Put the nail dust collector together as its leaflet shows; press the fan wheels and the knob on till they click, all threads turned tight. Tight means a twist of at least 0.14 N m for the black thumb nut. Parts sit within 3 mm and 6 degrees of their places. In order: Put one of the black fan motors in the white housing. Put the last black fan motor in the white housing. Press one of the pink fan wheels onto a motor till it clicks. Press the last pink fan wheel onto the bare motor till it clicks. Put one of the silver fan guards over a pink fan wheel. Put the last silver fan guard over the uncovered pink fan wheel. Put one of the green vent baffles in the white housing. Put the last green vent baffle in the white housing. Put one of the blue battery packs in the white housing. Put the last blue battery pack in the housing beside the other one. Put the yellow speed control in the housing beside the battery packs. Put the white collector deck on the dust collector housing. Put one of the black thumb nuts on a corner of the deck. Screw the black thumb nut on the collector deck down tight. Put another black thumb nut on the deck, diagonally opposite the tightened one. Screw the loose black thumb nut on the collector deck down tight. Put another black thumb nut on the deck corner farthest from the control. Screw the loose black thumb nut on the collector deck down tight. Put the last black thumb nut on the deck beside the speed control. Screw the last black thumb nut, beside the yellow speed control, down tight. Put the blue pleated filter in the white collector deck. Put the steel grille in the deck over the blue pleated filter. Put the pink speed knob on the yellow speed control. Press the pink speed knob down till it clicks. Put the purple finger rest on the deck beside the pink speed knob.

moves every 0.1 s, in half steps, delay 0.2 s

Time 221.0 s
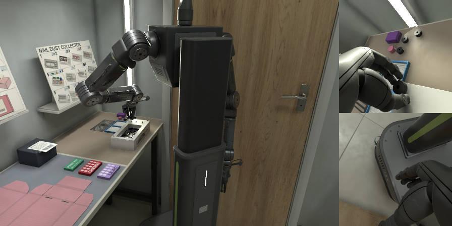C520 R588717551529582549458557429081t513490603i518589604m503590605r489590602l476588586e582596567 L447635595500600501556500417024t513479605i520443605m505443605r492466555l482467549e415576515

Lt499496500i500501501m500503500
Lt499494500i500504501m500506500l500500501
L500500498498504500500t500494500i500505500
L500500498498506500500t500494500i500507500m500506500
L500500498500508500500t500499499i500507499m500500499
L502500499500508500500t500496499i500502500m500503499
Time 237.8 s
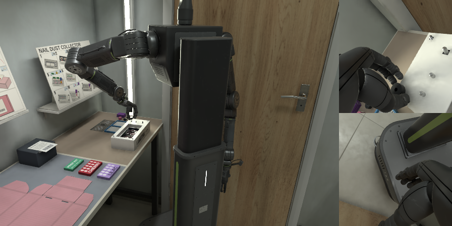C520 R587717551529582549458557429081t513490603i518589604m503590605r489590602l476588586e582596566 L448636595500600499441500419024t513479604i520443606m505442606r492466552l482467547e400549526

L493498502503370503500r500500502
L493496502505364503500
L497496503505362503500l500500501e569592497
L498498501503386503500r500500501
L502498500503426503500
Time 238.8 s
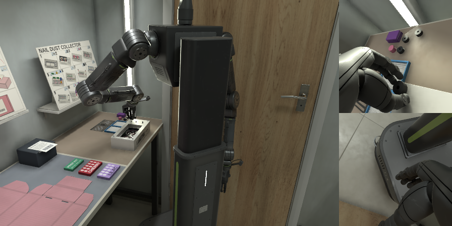C520 R588717551529582549458557429081t513490603i518589604m503590605r489590602l476588586e581596566 L447635595500600500556500417024t513479604i520443606m505442606r492466556l482468550e415576516

L503500497500506500500t499495500i500506500m500506500
Li500506499m500506499
L500500498500508500500t500496500i500507499m500501499
L500500498500508500500t500496500i500501500
L500500498500514500500t501497499i499502500m500504499
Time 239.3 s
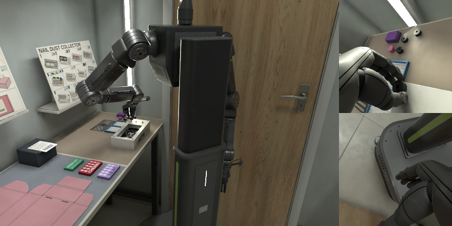C520 R587717551529582549458557429081t513490603i518589604m503590605r489590602l476588586e581596566 L447636595500600500554500416015t512475605i520448605m506446606r492466556l482468550e415575516

L501500496500548500500t501492497i499504498m500507498r500500498l500499499
L500500498498586500500t501492497i499506498l501500498
L501500496498614500500t500491498r500500497e439424495
L501498496500626498500t500490497i499506498m499507497l501500498
L501498496500628498500t500489496r500500498l500500498
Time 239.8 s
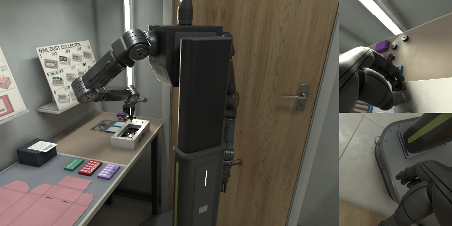C520 R587717551529582549458557429081t513490603i518589604m503590605r489590602l476588586e581596566 L448636595499600499516499401013t513473604i520449605m506447605r492466554l483467548e409569514

L503498497501624496500t501488496m500508497r500500498l500500498e455380580
L499496498501600496500r500500498l500500498
L496496499503572497500r500500498
L494496500502550499500i499502500r500500498l500499498e502410589
L493496502501540502500
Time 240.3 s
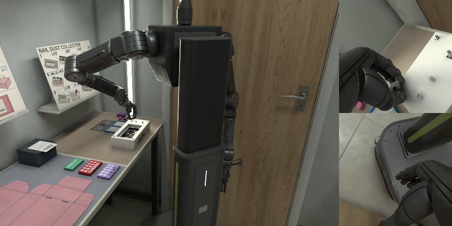C520 R587717551529582549458557429081t513490603i518589604m503590605r489590602l476588586e581596566 L448636594501600500440500420011t512473604i520452604m505447605r492466551l482467545e400547528

L495496503499538504500t501490497i499502499m499507497r500499498
L498496501500538502500t500490497i499505498m499508497l500499499
L498498500500546500500t498489497
L498498501500572498500r499499499l500499499
L498498501500600498500
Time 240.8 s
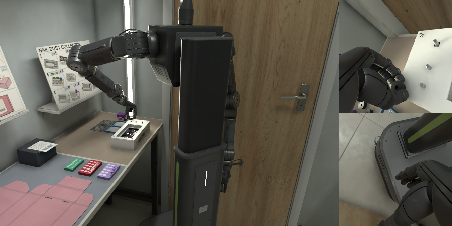C520 R588717551529582549458557429081t513490603i518589604m503590605r489590602l476588586e581596566 L447636595499600500419499441011t515472604i520449605m505447605r492466548l482466544e401544533

L500496502500620498500e539540549
L501498502499630498500t496490497r500499499
L501498502499632498500e559510593
L501496502499624498500
L501496502498586500500t495490496
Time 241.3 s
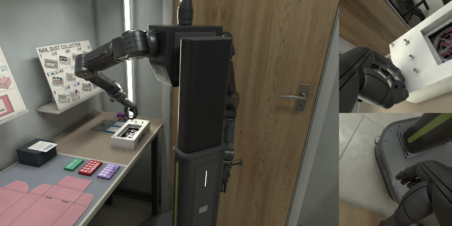C520 R587717551529582549458557429081t513490603i518589604m503590605r489590602l476588586e581596566 L447636595500600501401500517011t515472604i520449605m505447605r491464547l482465543e409551542

hold
L504496501500518502500
hold
hold
L502498500500500500500t494490496
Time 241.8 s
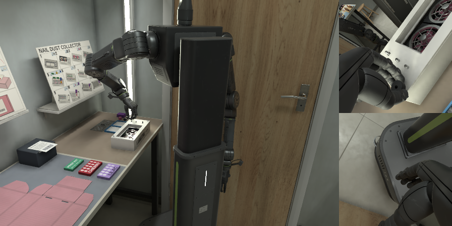C520 R587717551529582549458557429081t513490603i518589604m503590605r489590602l476588586e582596567 L446636595500600500415500553012t514472604i520449605m505447606r492464547l482465543e414552550

hold
hold
L502498500
hold
L504498501t498494498i499503499m500505498
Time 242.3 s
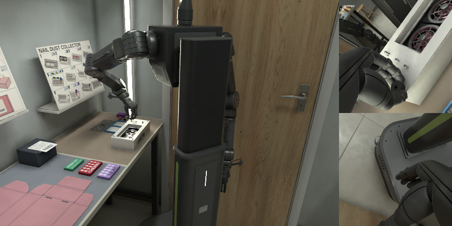C520 R587717551529582549458557429081t513490603i518589604m503590605r489590602l476588586e582596567 L446636595500600501415500553012t513473604i520450605m505446606r492464547l482465543e414552550

L504496501500496500500t500499500i500501500m500501500
L506496501500476500500t500501500i500499500m500499500
L504498499500436500500t500502500i500498500m500498500
L504498499500400500500t499502500i500498500m500498500e451494434
L501498496500378500500t499502500i500498500m500497500
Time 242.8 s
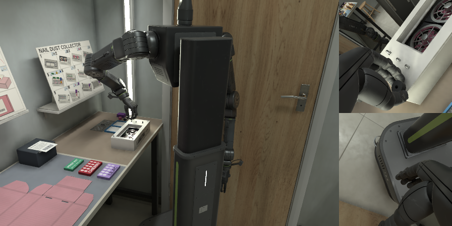C520 R588717551529582549458557429081t513490603i518589604m503590605r489590602l476588586e582596567 L447636595500600501409500542016t514475604i521448605m505445606r492464547l482465543e413552548

L501498496500368500500t499502500i500497500
L501498496500366500500e453466433
L503498497500378498500t500500499m500499500
L503496497503406497500i499500500
L503498497503432497500t500499500
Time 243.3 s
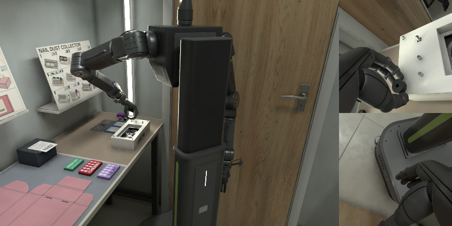C520 R588717551529582549458557429081t513490603i518589604m503590605r489590602l476588586e582596567 L447636595497600499411497455021t513477604i521444605m505442606r492464547l482465543e402546534

L505496495501450496500t500500501e496462516
L507496496501458496500
L507498496501458496500i501500500e491544446
L505498497500452498500t500501500i500499500r500500502l500500502
L502500499500426500500i500498500r500500503
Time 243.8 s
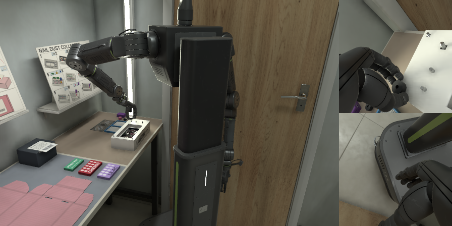C520 R588717551529582549458557429081t513490603i518589604m503590605r489590602l476588586e582596567 L448636595500600499436499423021t513477604i520444605m505442606r492464547l482465543e400543532

L498500501501396502500t500502500r500501503l500501502
L491498502501374504500r500503504l501502504e544620416
L489496503503364505500r500502503e553604452
L493496502505362503500r500500502l500500503e563592487
L498496501505372503500r500500502l500500501
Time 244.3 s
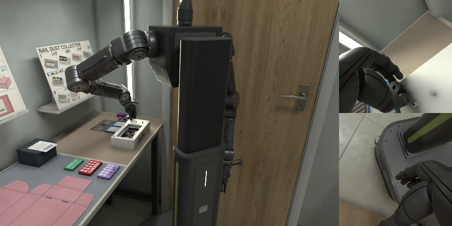C520 R588717551529582549458557429081t513490603i518589604m503590605r489590602l476588586e582596567 L448636595500600498500498400023t513478604i520442605m505442606r492467552l482467547e406564516

L500496500503410503500l500500502
L502498499501450502500m501501499r500500502
hold
Lr500500501
Lr500500501
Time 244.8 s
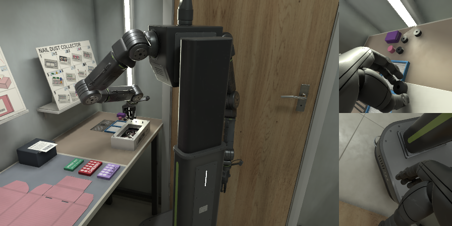C520 R588717551529582549458557429081t513490603i518589604m503590605r489590602l476588586e582596567 L447636595500600500556500417023t513478604i520442605m505443605r492466555l482467550e415575517

Li500501500
L500500498500502500500t500496500i500505500m500504500
L500500498500504500500
L500500498500506500500t500496500i500506500m500504500
L500500498500508500500t500496500i500506500m500499500
L500500498500508500500t500501500i500501500m499500500
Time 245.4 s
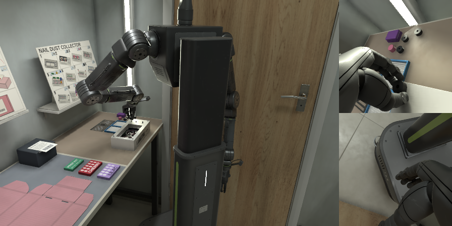C520 R588717551529582549458557429081t513490603i518589604m503590605r489590602l476588586e582596567 L447636595500600500555500417016t513475604i520447606m506446605r492466555l482467550e415575517

L501500496500508500500t501491497i499505498m499505498r500500499l500500499
L500500498500508500500t502483494i498508496m499509497r500500497l500500498
L502498499500508500500t501489497i499506498m500506498l501500498
L500498498500530500500t501488496i498507497m500506498l501500498
L500498498500564500500t501485495i498508497r500500498l501499498
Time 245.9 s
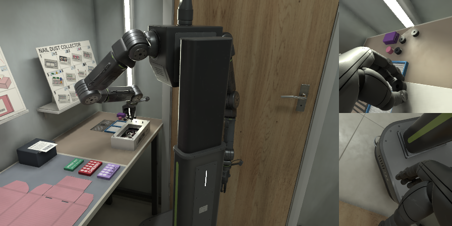C520 R588717551529582549458557429081t513490603i518589604m503590605r489590602l476588586e582596567 L447636595500600500550500413013t513473604i520449605m505447605r492466553l482467548e414574516

L500498498500596500500t501484494i498509497m500507497r500500498l500500498e449438491
L501498496500614500500t501483494i499510497m500508497r500500498l500500498
L501498496500620498500t501480492i499511496m500509496r500500498l500500498
L503498497501620496500t502478491i498512495m500511495r500500498e453396556
L502496499501604496500r500500498l500499498
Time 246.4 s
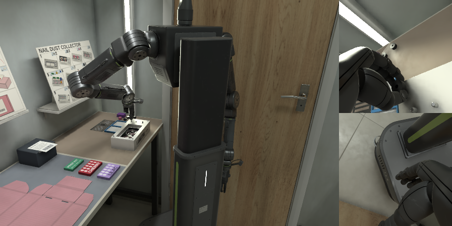C520 R587717551529582549458557429081t513490603i518589604m503590605r489590602l476588586e582596567 L447636595499600499490499401012t512472603i520449605m504447605r492466550l482467545e405563516

L500496500502578499500t505478491m500512495r500499498
L500496500502554499500i498510497
L498496500500542500500e506418584
L496498499500538502500e510440568
L496498501499538504500
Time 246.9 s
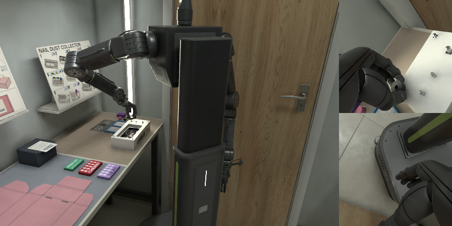C520 R587717551529582549458557429081t513490603i518589604m503590605r489590602l476588586e582596567 L448636595501600500437501422011t512473604i520450605m504447605r492466548l482466544e400544531

L498498501500552502500i498512495r500499499l500499499
L500498500498578500500
L500498498499602498500
L500498498499616496500t498478491m501509496r499499500e533548531
L500498498501622496500
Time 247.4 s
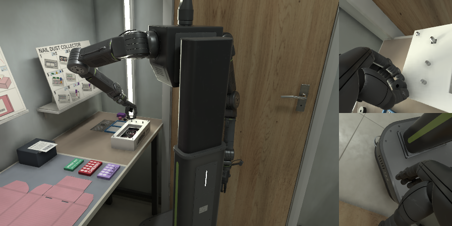C520 R588717551529582549458557429081t513490603i518589604m503590605r489590602l476588586e582596567 L447636595498600500410498456011t516472604i520448605m504448604r492465547l482465543e403547534

L500496498501622496500
L500496498500608498500t497479491e548512572
L500498498498582500500
L500498498498558501500t495479491
L501498496498544501500
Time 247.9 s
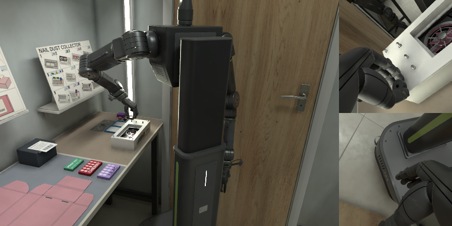C520 R587717551529582549458557429081t513490603i518589604m503590605r489590602l476588586e582596567 L447636595501600501406500533011t517472604i520448605m505448604r491464547l482465543e411552546

L499498496500532502500
L499498498500520500500
Lt493479491
hold
hold
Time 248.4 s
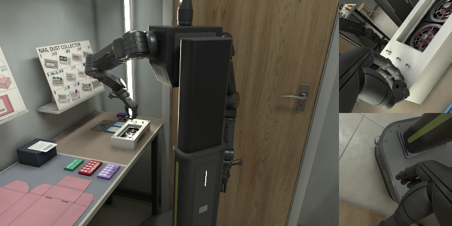C520 R588717551529582549458557429081t513490603i518589604m503590605r489590602l476588586e582596567 L447636595500600500415500552011t517472604i520448605m505448604r491464547l482465543e415552550

Lt492479491
hold
hold
Lt491479490
hold
hold
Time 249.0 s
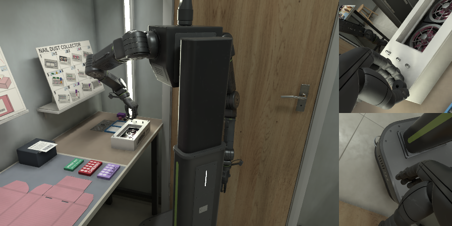C520 R588717551529582549458557429081t513490603i518589604m503590605r489590602l476588586e582596567 L447636595500600500415500553011t516472604i520448605m505448604r491464547l482465543e415552550

L500498498500512500500
L500496498500520500500e512490519
L500496498500520500500t491479491
hold
hold
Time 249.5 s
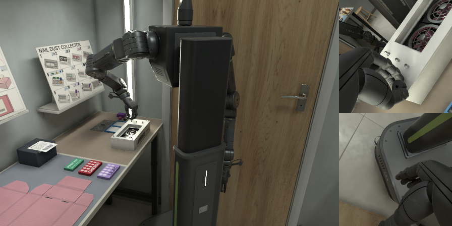C520 R588717551529582549458557429081t513490603i518589604m503590605r489590602l476588586e582596567 L447636595501600500418500558011t515472604i520448605m505448605r491464547l482465543e416552552

hold
Lt490479490
hold
hold
hold
